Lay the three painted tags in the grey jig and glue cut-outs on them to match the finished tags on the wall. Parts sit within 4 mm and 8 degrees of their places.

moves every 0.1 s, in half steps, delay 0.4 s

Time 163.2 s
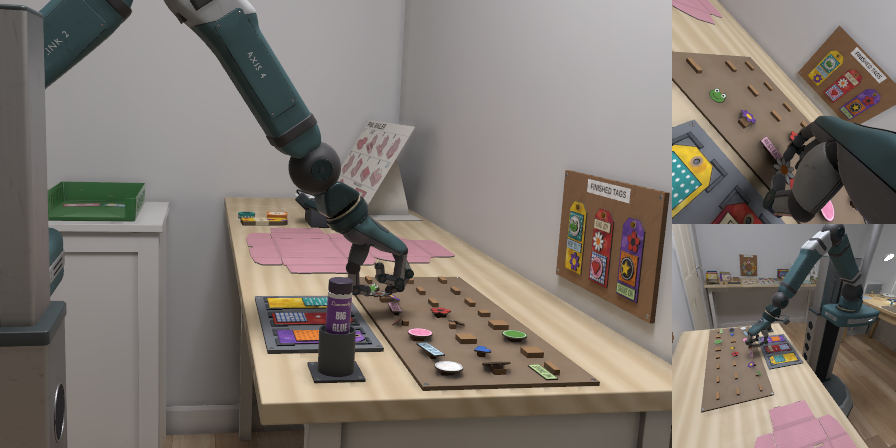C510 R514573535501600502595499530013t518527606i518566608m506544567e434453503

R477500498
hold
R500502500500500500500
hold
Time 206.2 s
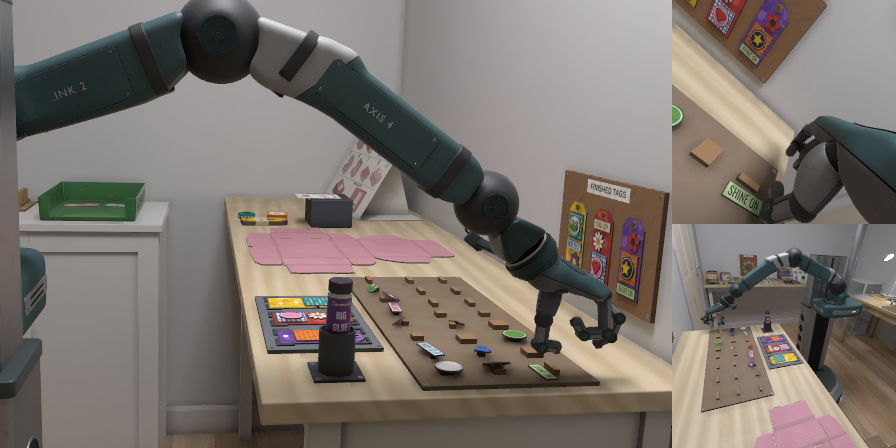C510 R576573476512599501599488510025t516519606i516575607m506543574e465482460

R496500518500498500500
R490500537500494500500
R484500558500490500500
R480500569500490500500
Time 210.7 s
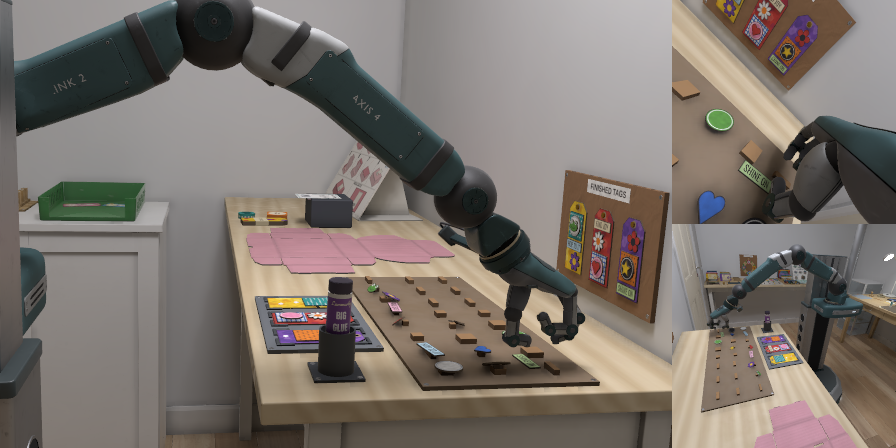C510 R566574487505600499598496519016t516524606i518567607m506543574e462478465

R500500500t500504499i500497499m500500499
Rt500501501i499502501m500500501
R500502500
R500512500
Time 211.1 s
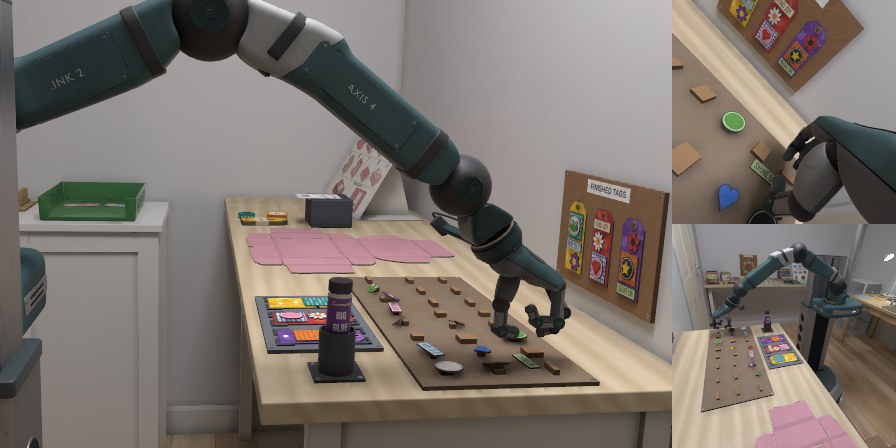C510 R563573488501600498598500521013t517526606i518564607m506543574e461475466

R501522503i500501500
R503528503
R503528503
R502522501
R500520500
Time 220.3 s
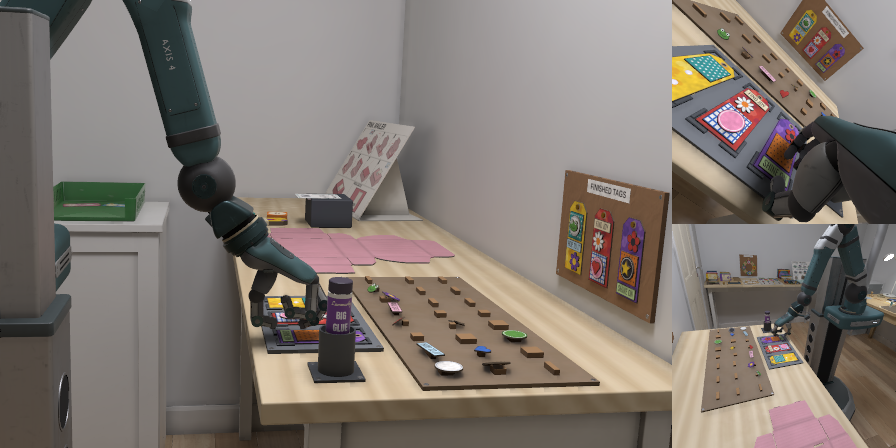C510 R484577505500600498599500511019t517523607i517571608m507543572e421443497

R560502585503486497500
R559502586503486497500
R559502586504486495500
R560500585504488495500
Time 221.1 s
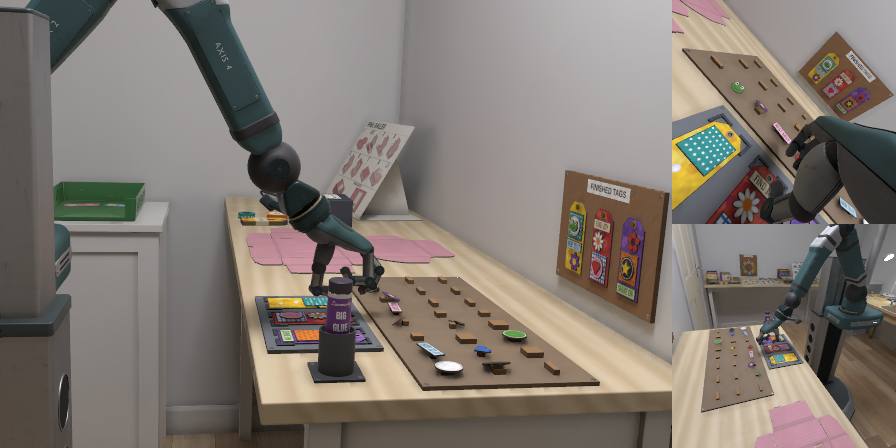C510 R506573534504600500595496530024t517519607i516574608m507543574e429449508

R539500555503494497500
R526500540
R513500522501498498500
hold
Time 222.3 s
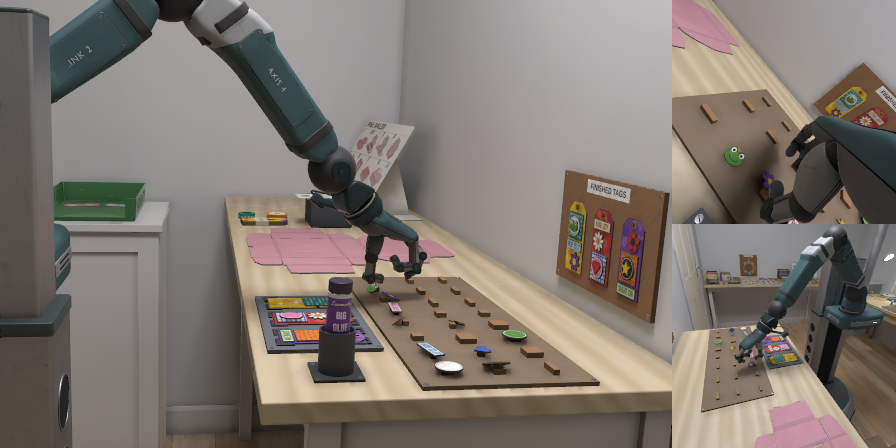C510 R525574561508600503591492540024t517519607i516574608m507543574e440461519

R506506500
R513500500
R515498501
R514500503
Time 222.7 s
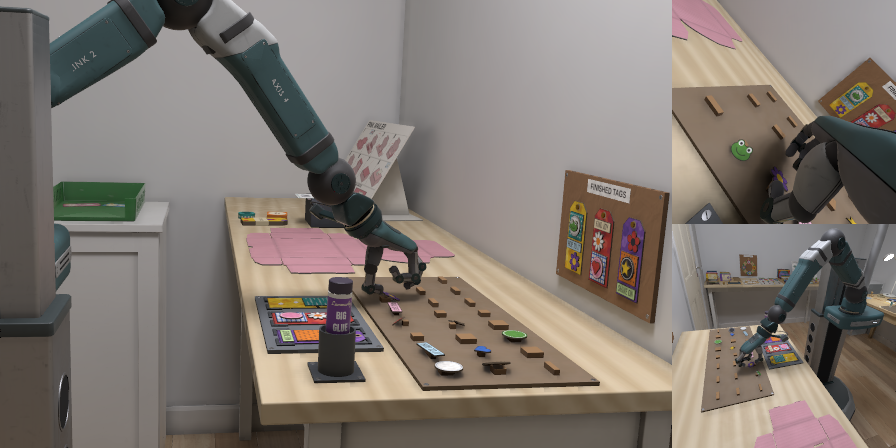C510 R525578561508600504591491540024t517519607i516574608m507543574e441463520

R514500503
R515500501
R515500501500502500500
R514498503
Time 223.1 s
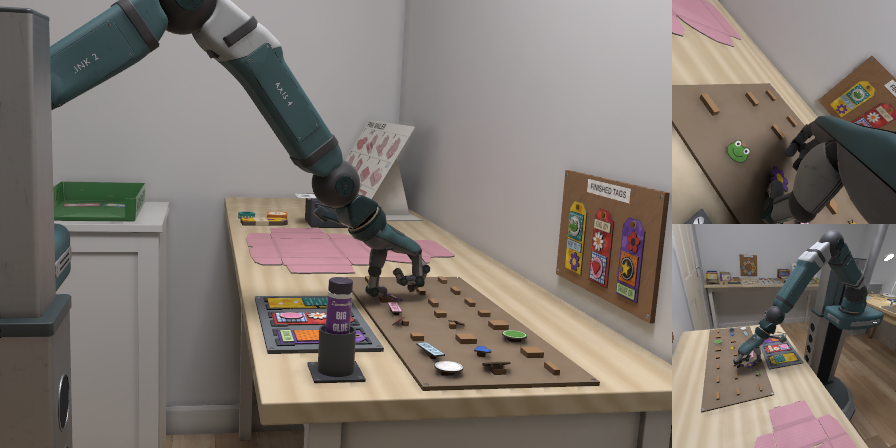C510 R527579561508600503591492540024t517519606i516574608m507543574e442465520

R510494502
R503490499t499495502i499506503
R493480497499500502500t499492506i499508506
R481474493497500507500i499507505
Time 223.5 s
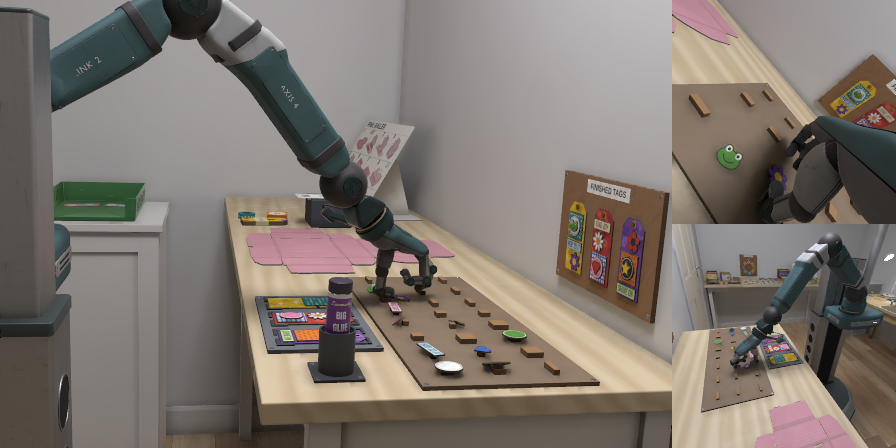C510 R530579562508600503592492539024t517519606i516574608m507543574e444467521

R463478484495500513500
R451488477493500519500t499498501
R455492479493500519500
R468494484494500515500
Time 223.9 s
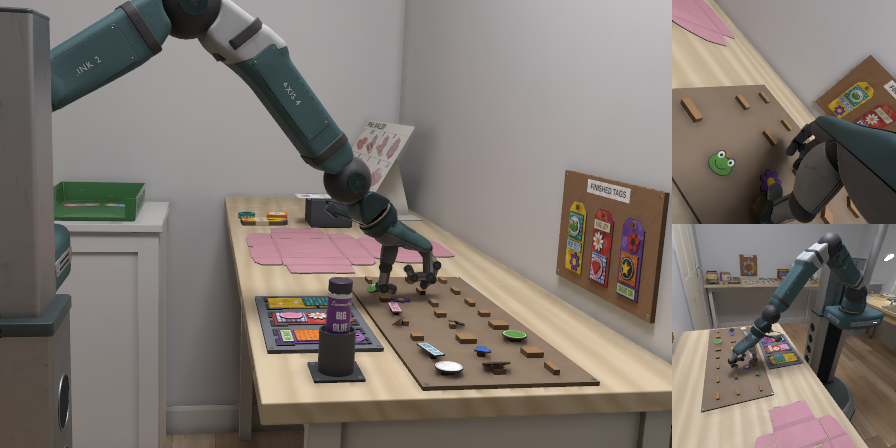C510 R531577562507600503592492539031t516515609i516579611m507543574e443466520

R482498491496500509500
hold
R500500500
hold
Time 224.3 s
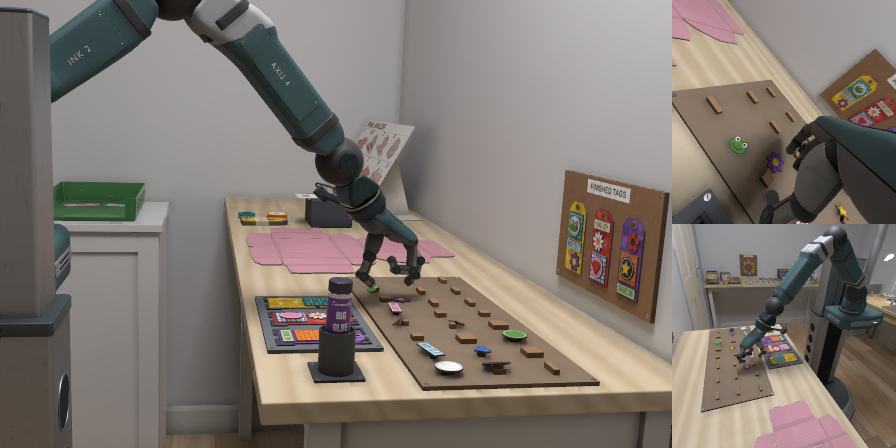C510 R522573558496600498592505539036t515511612i515582613m507543574e439460518

R503500499t501505494i501495494
R514506490499502502500t501506494
R528512483499504504500i501496495
R528524483499504504500t500504498i500497499
R519530488499504504500m500500499
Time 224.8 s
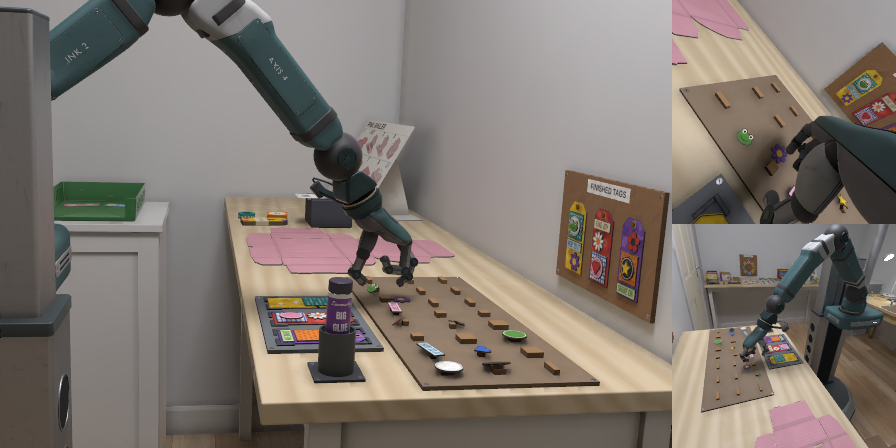C510 R519573556492600497592509539037t515511612i515582613m507543574e438459518

R509526493m499500500
R503518497i500499500
R501512498t501503500i501497499m500500497
R499508502t501500500i500499500m501500500
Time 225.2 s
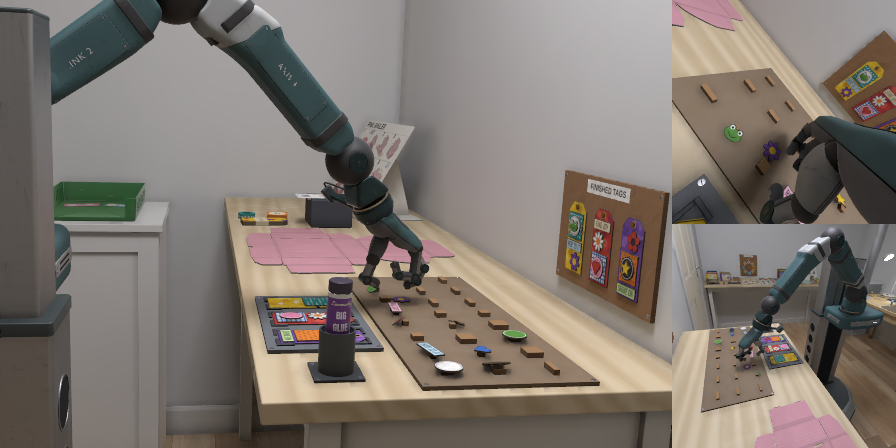C510 R524576554490599496592511536028t516517607i516576607m507543574e441462517

R495504509500498500500m500500501
R492500516500496500500m500500502
R488500519500496500500i500501500
R487500523500496500500
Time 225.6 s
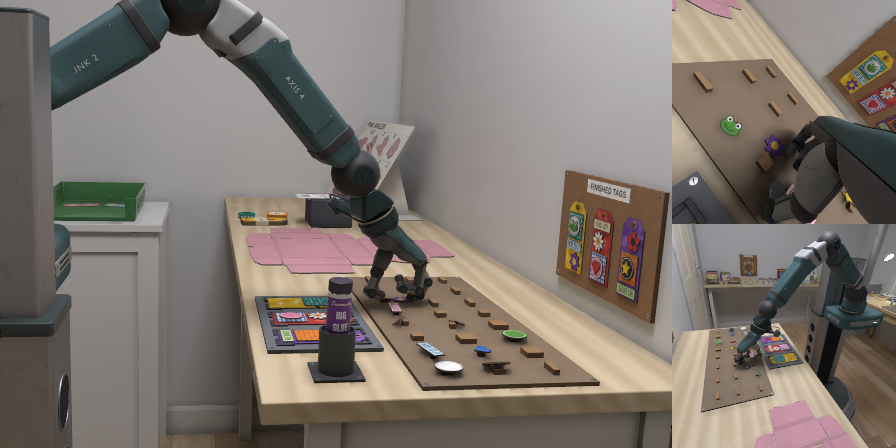C510 R525580553488599496593512535024t516520606i516574607m506543573e444465518

R490500522500496500500
R490500520500496500500
R493496512
R498490506t500502500
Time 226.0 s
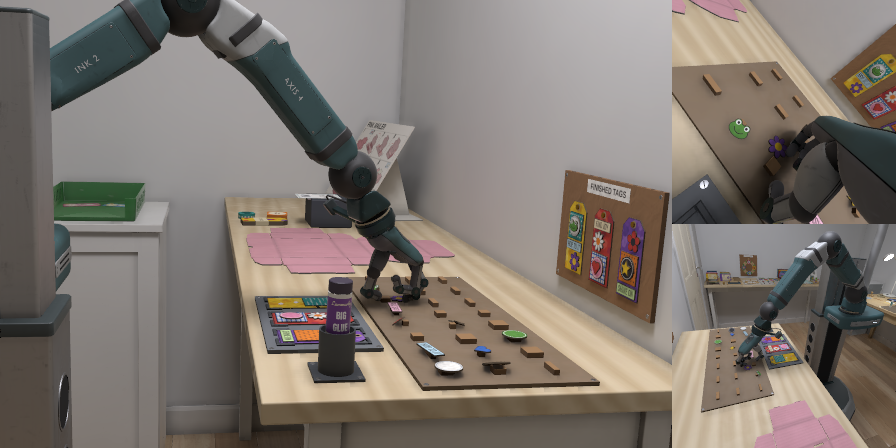C510 R523581555488599495592513537024t517519606i516574607m506543574e444466519

R502480505501498498500i500498500m500500499
R505472510502498494500t500502500i500497500m500500497
R509472521504496489500t500499500i500499500m500501500
R515478529503492486500t500502500i500498500m500500499
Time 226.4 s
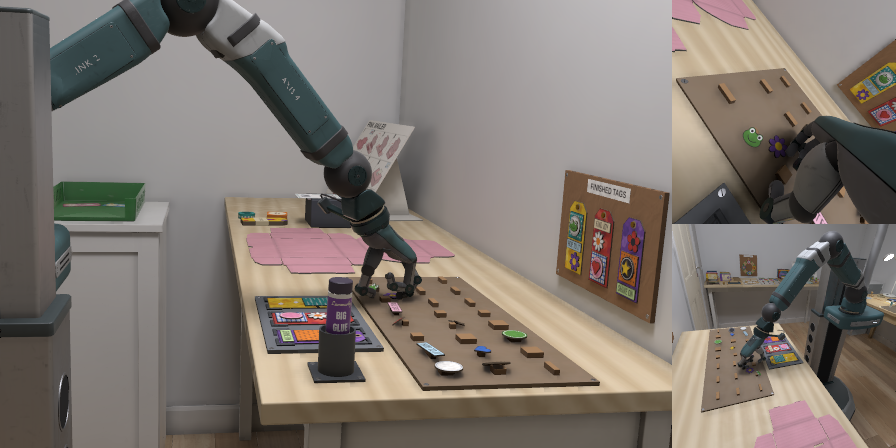C510 R521581559489599495591512540024t517519606i516574607m506543574e443465521

R515484527503492486500t500499500i500499500m500500502
R511488521504496489500t500501500i501497500m500500499
R504494512502498494500i500499500m500500501
Rt500501500i500501500m500500501
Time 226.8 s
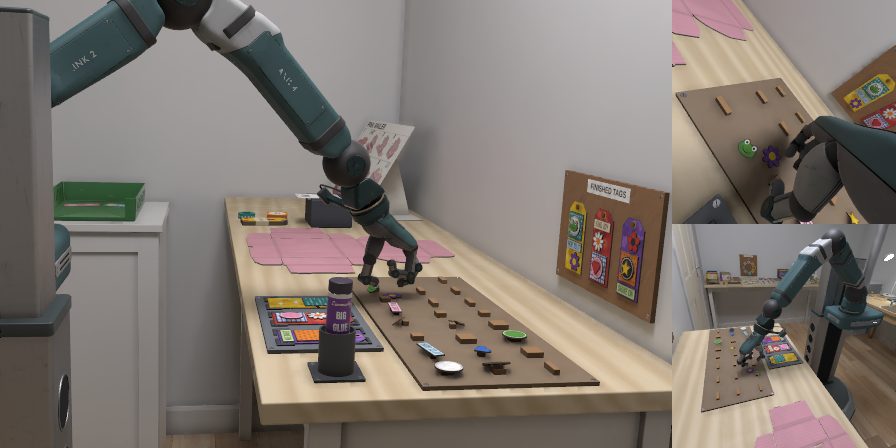C510 R523576562493600497591508542022t517521606i517572607m506544572e441463521

hold
hold
R500512500
R499522502
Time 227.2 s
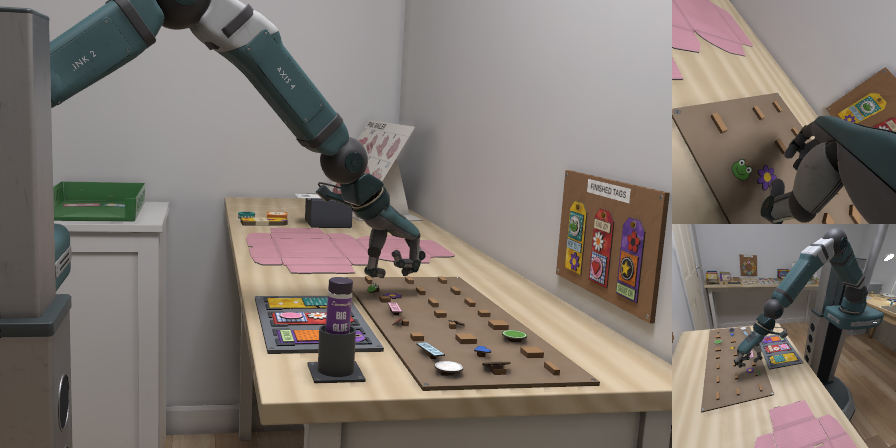C510 R525573566501600498589500545020t517522606i517570607m506544573e440463522

R499528502500498500500
R499526502
R498524499
R500520500
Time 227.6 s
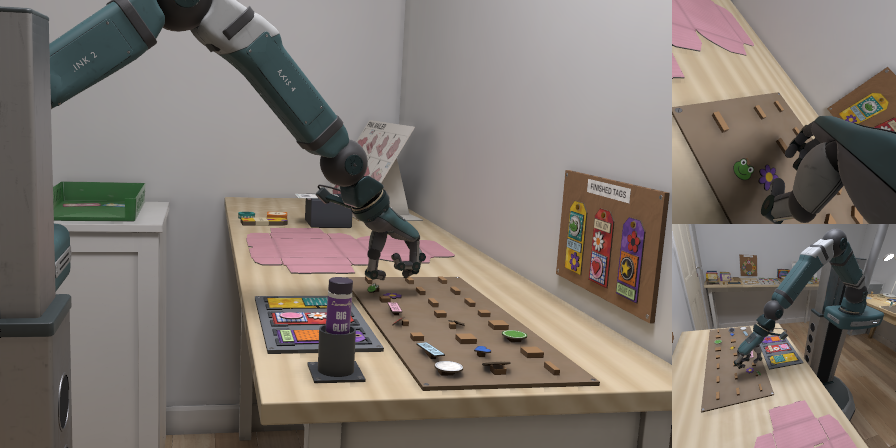C510 R525575567501600498589500545020t517522606i517572607m506544574e440464522

R500514500
R500510500
hold
hold
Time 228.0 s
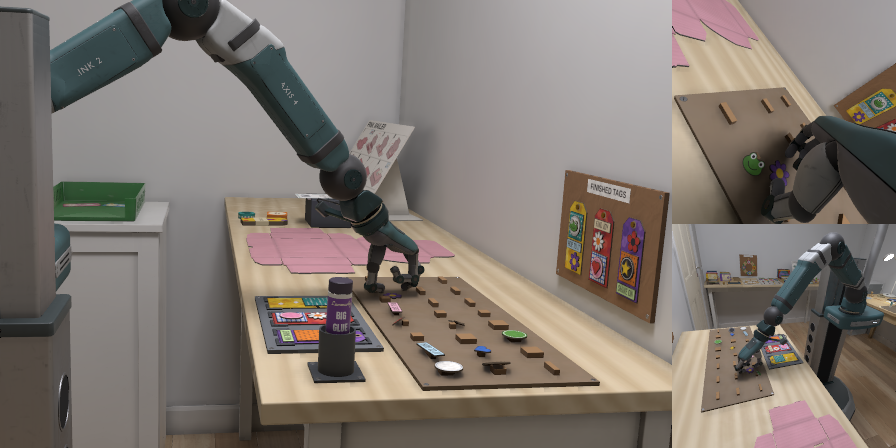C510 R525580567501600498589500546020t517522606i517572607m506544574e443467523

Rt500505500i500496501
hold
Ri500496500
Rt501502500i501495500
hold
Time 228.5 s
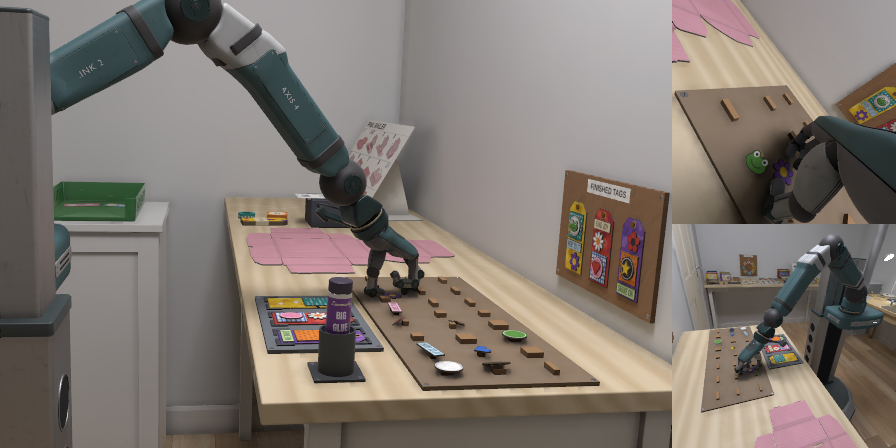C510 R525582567501600498589500546020t517522606i517572607m506544574e443468524

Rt501502500i501496500
Rt500499500i500500501
Rt500500499i500499499m500500499
Rt500501499i500498499m500500497
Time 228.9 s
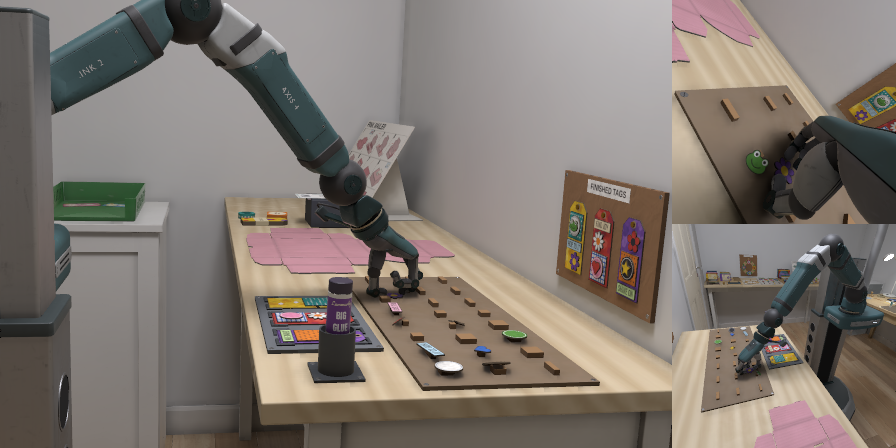C510 R525582567501600498589500546012t517527606i518566607m506544574e443468524

Rt500502499i500497499
Rm500500497
Rm500500497
Rm500500497
R500500500m500500497
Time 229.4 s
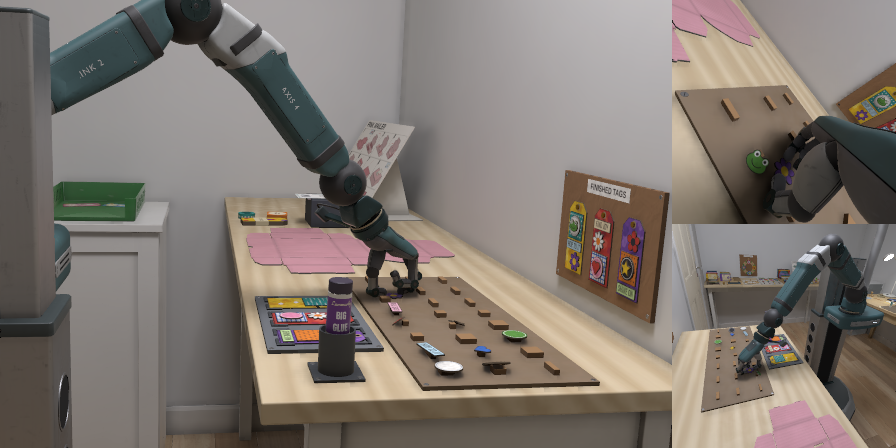C510 R525582567501600498589500546012t517527606i518565607m506544572e443468524

R500494500
R500484500
R497468497
R488458491
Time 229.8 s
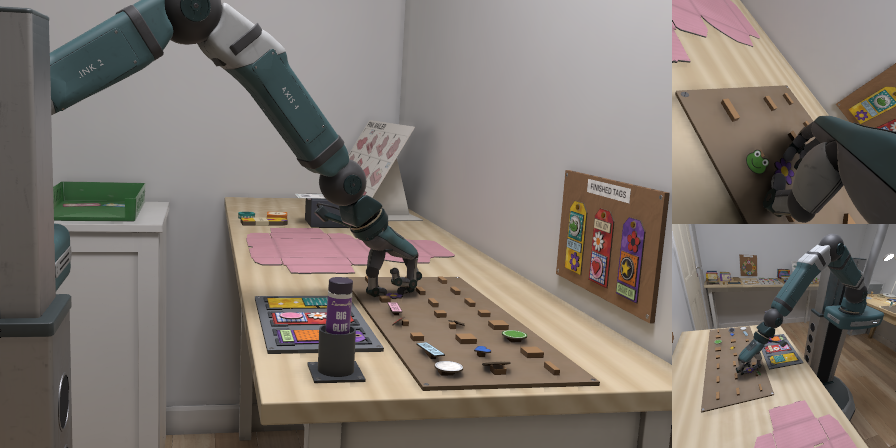C510 R525582567501600498589500546012t518528606i518565607m506544569e443468524

R470462478500500500500
R448474463
R430488452500502500500
R422498447500504500500
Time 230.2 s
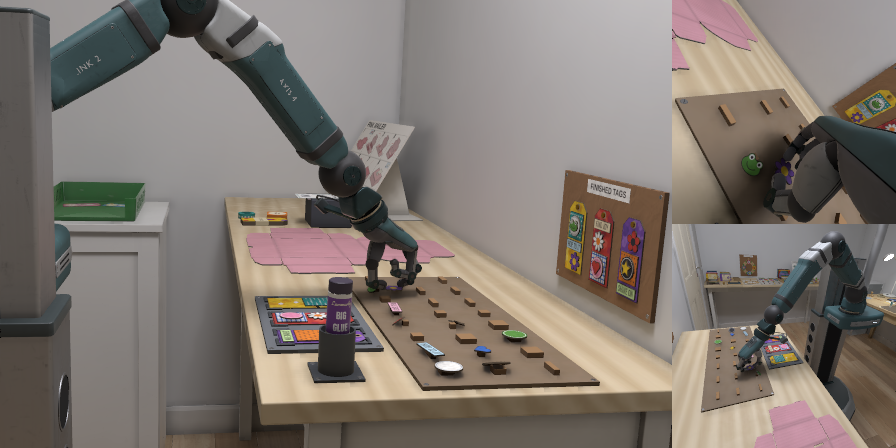C510 R524577566501600498589500546012t518528606i517565607m506544567e442466523

R419502444
R419504444499504502500
R419504444499504502500
R421502444499504502500
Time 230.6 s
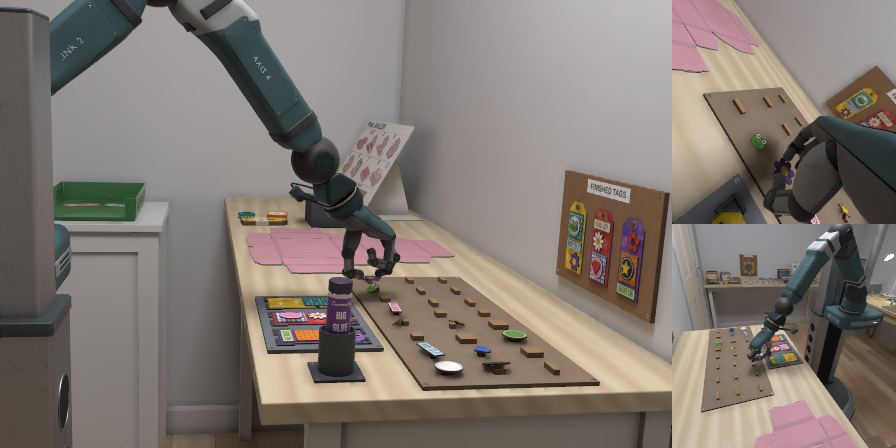C510 R512573558502600498589499545012t518528606i517565607m506544567e434456519

R424502446499504502500
R433504451499504502500
R448504463499504502500
R463502473
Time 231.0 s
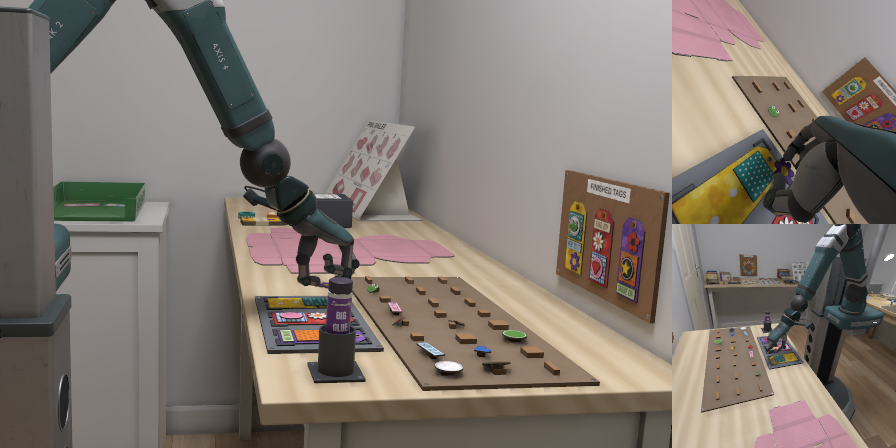C510 R494573546502600498591499542012t518528606i517565607m506544567e426448513

R482500487
R495500496500500500500
hold
hold
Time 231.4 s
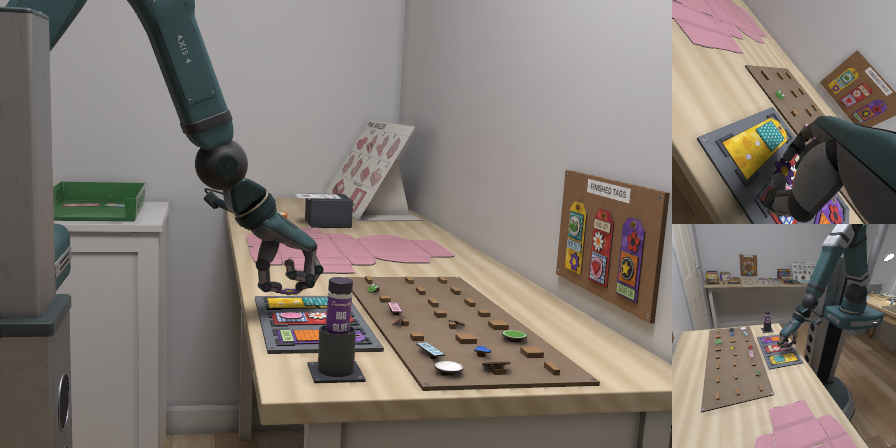C510 R481574537501600498592500539012t518528606i517565607m506544567e419443509

R500500513502500501500
R496502528504498501500
R493502542506498502500
R492504548506498502500
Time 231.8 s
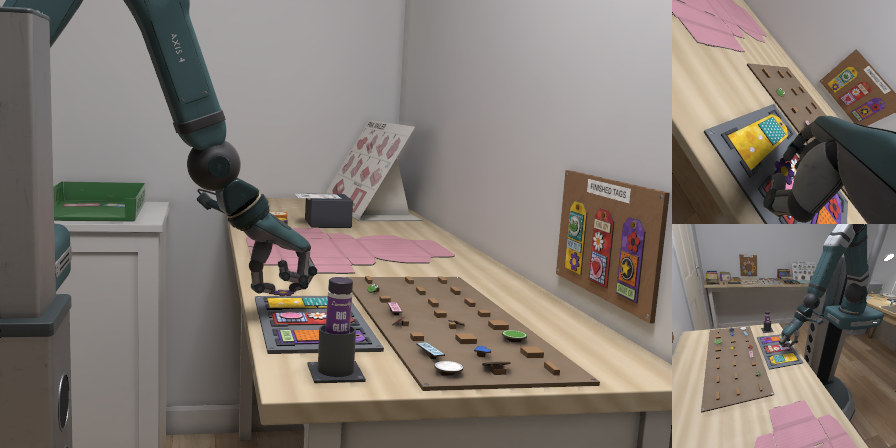C510 R479574535501600498592500539012t518528606i517565607m506544567e417442508

R493508542506498502500
R496514528504498501500
R497510514
R498502506
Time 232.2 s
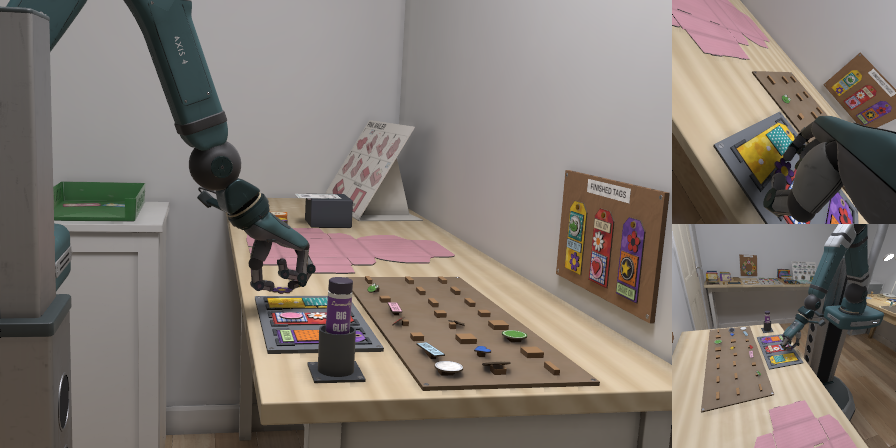C510 R478574542500600501592500540012t518528606i517565607m506544567e418442510

hold
hold
R500508500
R500516500
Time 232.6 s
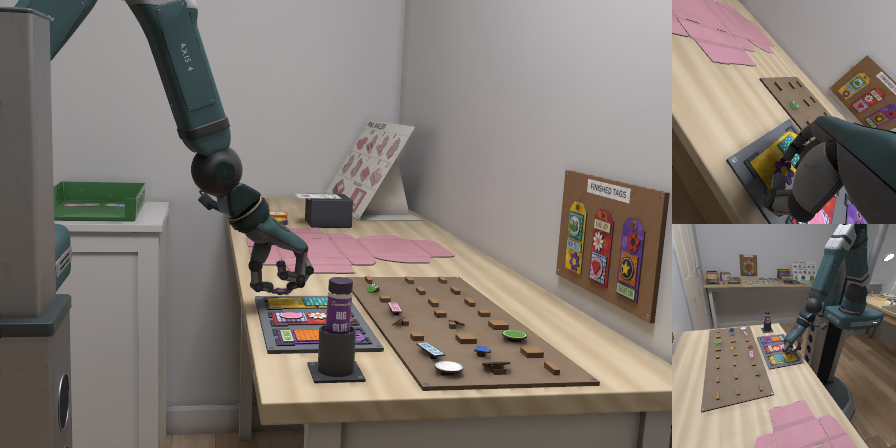C510 R478576547499600503591500541012t518528606i517565607m506544567e419444513

R499518502
R499516502
R500514500
R500510500t499501500m500500499
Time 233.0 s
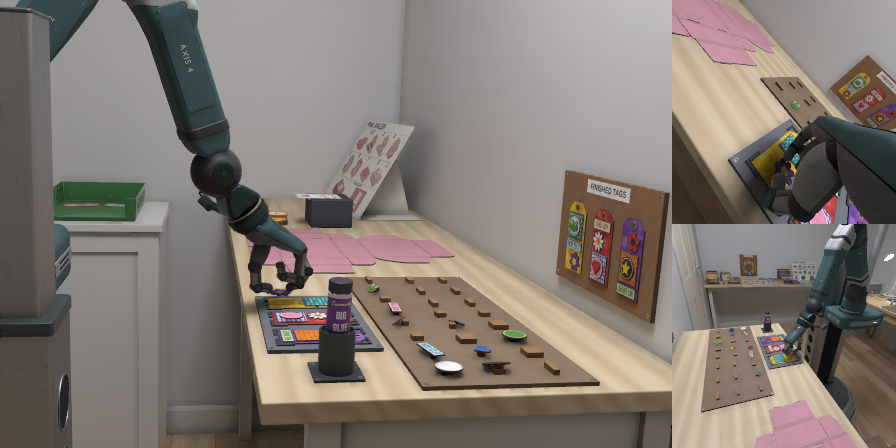C510 R477577547499600503591500541012t518528606i517565607m506544567e420444513

Rt499500500i500499500
R500500500t500499500i500501500m500500501
Rt500496501i499504500m500500501
Rt500495500i499505500
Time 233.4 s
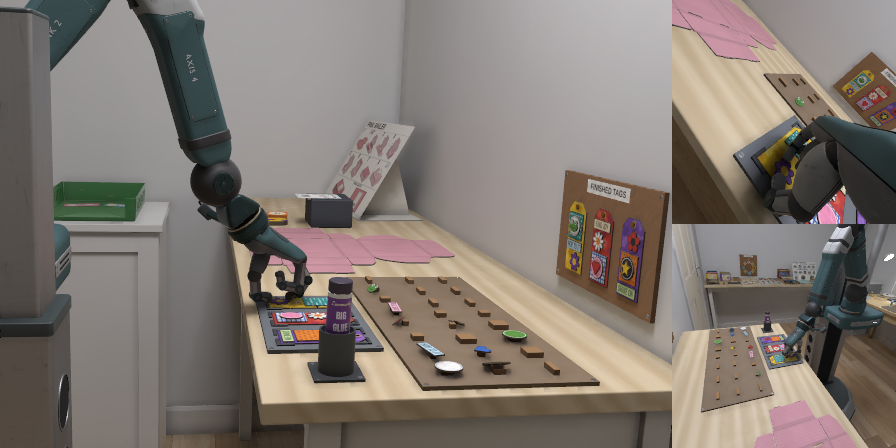C510 R477581547499600503591500542012t518528606i517565607m506544567e423447515

Ri500505500m500500503
Rm500500504
Ri500501500m500500504
Rm500500503
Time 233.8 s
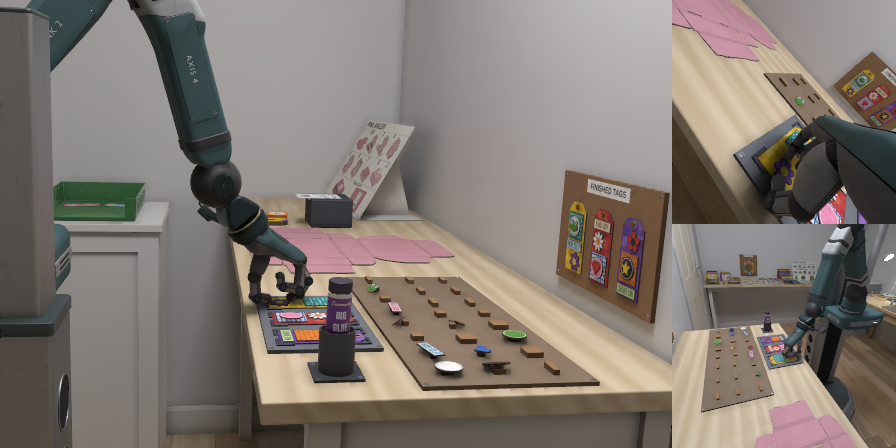C510 R477581547499600503591500542015t517525607i517567608m506544567e423447515

Rm500500503
hold
hold
R500492500
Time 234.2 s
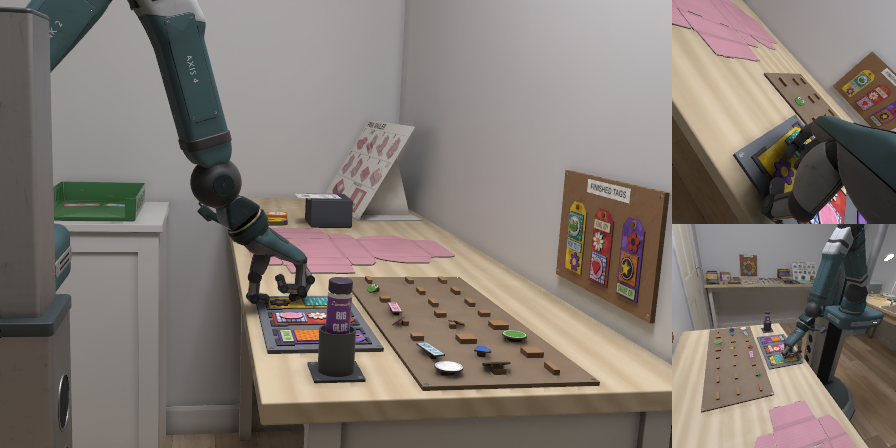C510 R477581547499600503591500542020t517522606i517571608m506544572e423447515

R500482500t499496500i499505500
R501466498
R502450494499502502500
R510430485499504502500i500501500
R521418472498506499500
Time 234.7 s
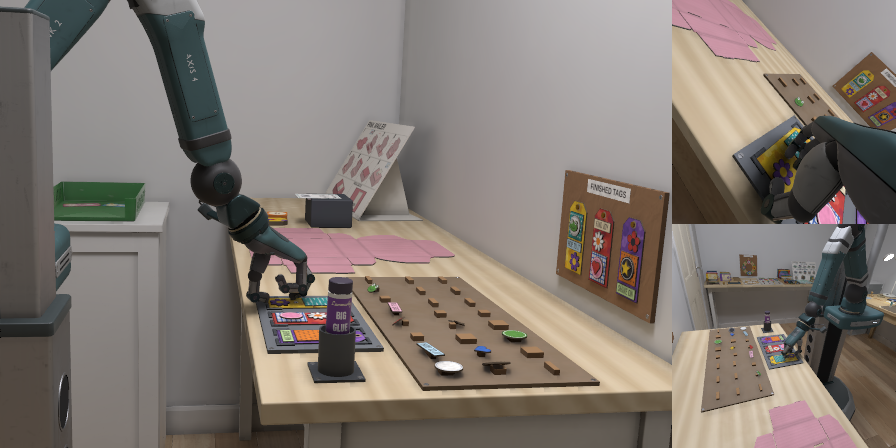C510 R477580547499600503591500541020t517522606i517571608m506544574e423447515

R530414460498510499500
R535418453498512499500
R541436443498514499500
R546458436496514499500
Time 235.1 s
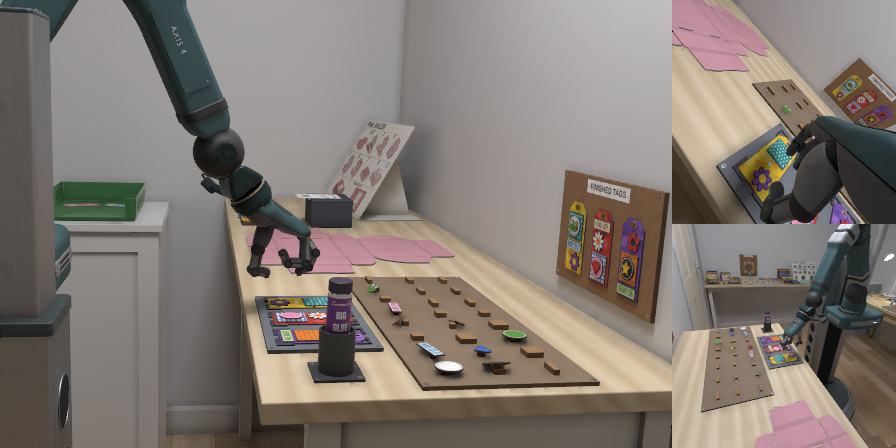C510 R479567545499600503592500539026t516519606i516576608m506544574e414441510

R540478445496512499500
R531492458498508499500
R515500476
R506500489500502500500
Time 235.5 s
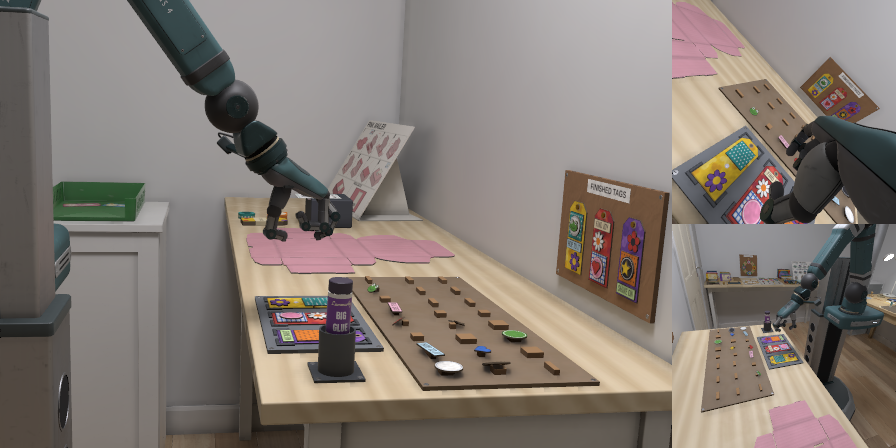C510 R487552534500600502595500531026t516519606i516576608m506544574e403436502

hold
hold
B499500500
B492500500
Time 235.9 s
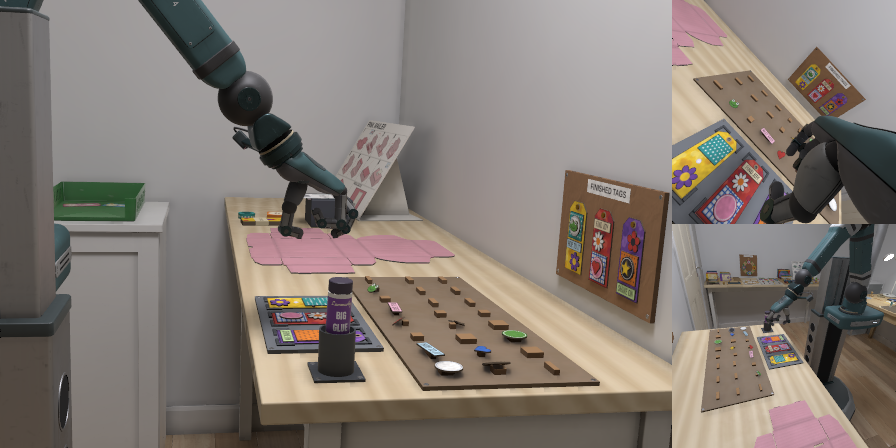C510 R492550527500600500597500526026t516519606i516576608m506544574e404436500

B480500500
B466500500
B454500500
B445500500
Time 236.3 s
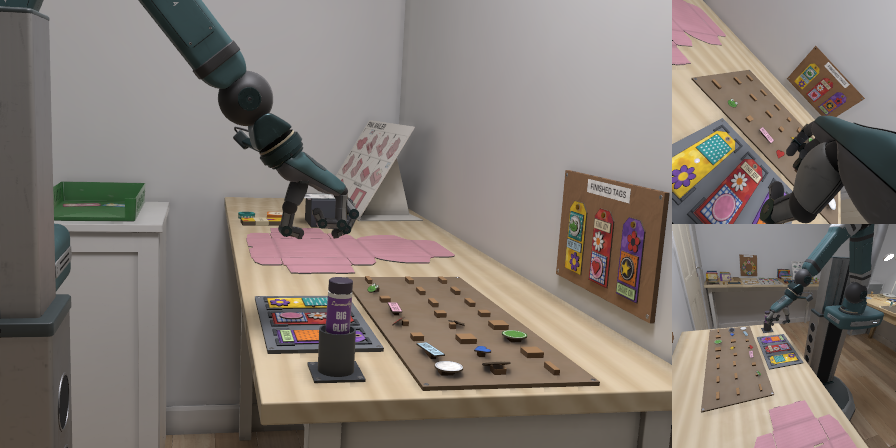C510 R492550527500600500597500525026t516519606i516576608m506544574e404436500

B441500500
B440500500
B444500500
B451500500
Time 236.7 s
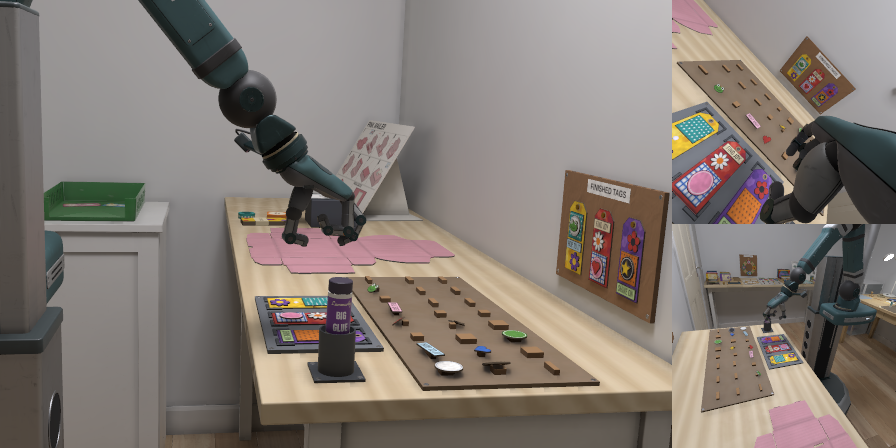C510 R495550511500600500597500525026t516519606i516576608m506544574e406436486

B461500499
B473500499
B488500500
hold
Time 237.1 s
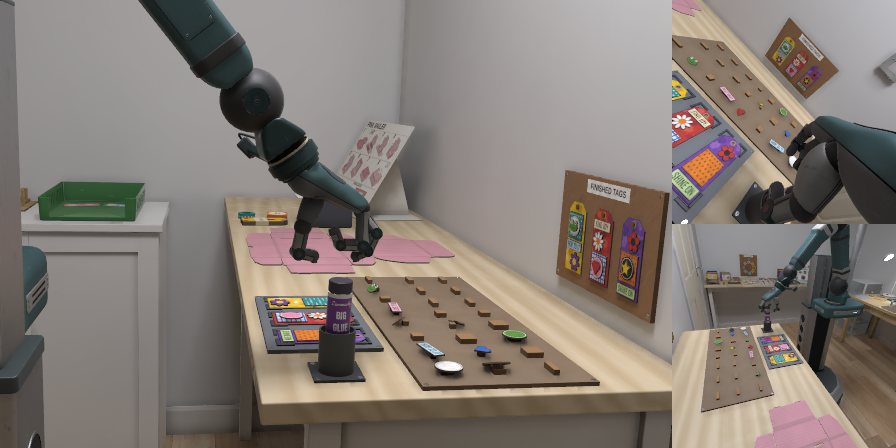C510 R499550485500600500597500525026t516519606i516576608m506544574e410436461

hold
hold
hold
hold
